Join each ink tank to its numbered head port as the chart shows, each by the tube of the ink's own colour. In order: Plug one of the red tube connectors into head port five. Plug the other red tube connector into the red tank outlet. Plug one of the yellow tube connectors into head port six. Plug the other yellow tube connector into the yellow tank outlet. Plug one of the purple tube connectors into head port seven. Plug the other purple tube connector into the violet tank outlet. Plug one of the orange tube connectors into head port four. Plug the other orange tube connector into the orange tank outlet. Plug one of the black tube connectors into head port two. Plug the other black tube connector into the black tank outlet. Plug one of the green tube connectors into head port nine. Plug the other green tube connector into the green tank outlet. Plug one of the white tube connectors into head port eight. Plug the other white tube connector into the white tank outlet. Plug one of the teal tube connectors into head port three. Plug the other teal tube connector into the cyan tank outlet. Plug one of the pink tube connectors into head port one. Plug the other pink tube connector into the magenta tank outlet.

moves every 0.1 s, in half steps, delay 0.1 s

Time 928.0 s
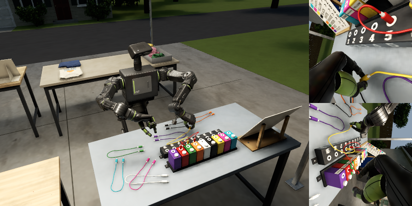C529 R491677483550570450571500571012t515528624i515566625m507543574r490540566l478539559e412659548 L557723553513593535405500533001t515465624i517443625m506455562r490457556l478458551e561649607

L545496522500534500500
L545496522500534500500
L545496522499534498500t503484495
L543498522499534498500
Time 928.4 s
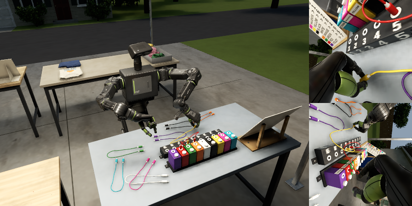C529 R491677483550571450571500571012t515528624i515566625m507543574r490540566l478539559e412659548 L568722557521593531417500555001t515465624i517443625m506455562r490457556l478458551e571646617

L543496522500534500500
L545496522500534500500
L545498522500532500500e543516563
L538504520498530501500
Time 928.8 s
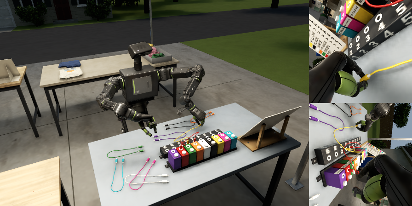C529 R491677483550570450571500571012t515528624i515566625m507543574r490540566l478539559e412659548 L577722561528593525434500575001t516465624i517443625m506455562r490457556l478458551e580645629

L532510518498524501500
L519516510500514500500
L506524504
L501526502
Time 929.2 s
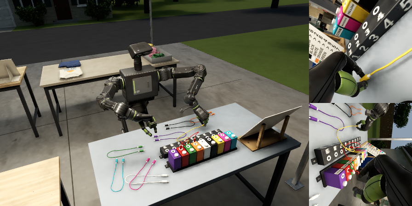C529 R491677484550571450571500571012t515528624i515566625m507543574r490540566l478539559e413659548 L583725563531593520446500584001t516465624i517443625m506455562r490457556l478458551e586649639

L498522501
L498510501
L499502503e502510499
hold
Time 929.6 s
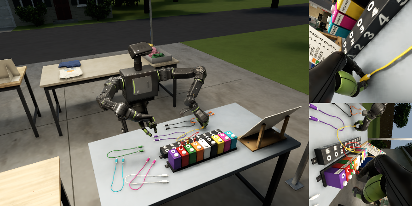C529 R491677483550571450571500571012t515528624i515566625m507543574r490540566l478539559e413659548 L583729563531593521446500584001t516465624i517443625m506455562r490457556l478458551e586651638

hold
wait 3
L496496501
hold
L498498501499502498500
